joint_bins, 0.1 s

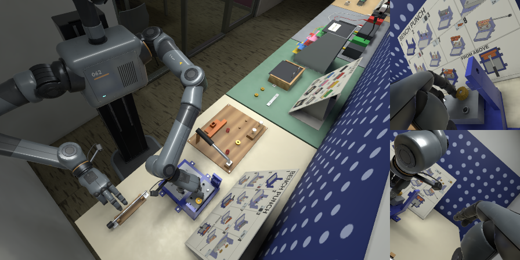R joints -18 88 -24 136 -28 -36 103, 478 -244 141, 49 8 -87, 86 13 50, 96, tips 17 -13 122, 29 106 123, 6 107 125, -13 40 67. L joints 87 19 -95 66 -129 84 -67, 625 5 55, 14 12 -98, -76 -62 -18, 45, tips 17 -4 123, 27 -87 125, 6 -44 75, -13 -40 66. Torso joints 674. Base. Camera 821 -184 874, -44 40 -80, 64 77 4

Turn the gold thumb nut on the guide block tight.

127 128 129 129 128 127 128 255 128 128 128 128 128 128 128 128 128 128 128 128 129 127 128 127 128 128 128 126 128 128 128 128 128 128 128 128 128 128 128 128 128 128 128 128
